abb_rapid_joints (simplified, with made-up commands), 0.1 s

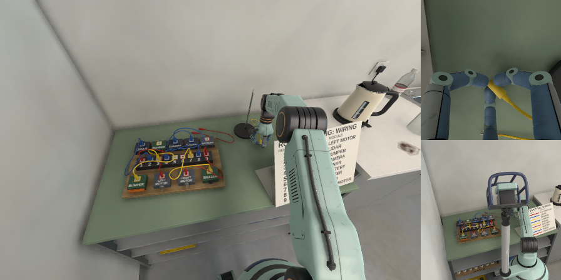R joints 17 61 53 1 73 -4, 581 -186 877, -21 4 -98, 95 -23 -21, 10, tips 0 -12 131, 12 6 131, -12 5 131. Torso joints 302. Base. Camera 49 195 1554, 67 -12 -73, -18 -98 0
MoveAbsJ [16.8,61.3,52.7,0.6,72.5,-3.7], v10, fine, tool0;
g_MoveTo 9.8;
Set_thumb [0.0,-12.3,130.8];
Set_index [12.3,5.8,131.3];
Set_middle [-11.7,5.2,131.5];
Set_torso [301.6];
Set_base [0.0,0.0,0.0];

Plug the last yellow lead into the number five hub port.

MoveAbsJ [14.1,55.7,61.7,2.0,68.6,2.9], v400, fine, tool0;
g_MoveTo 0.0;
Set_thumb [0.0,-9.7,129.6];
Set_index [3.3,2.8,126.2];
Set_middle [-3.1,2.3,126.5];
Set_base [-0.1,-0.2,0.0];
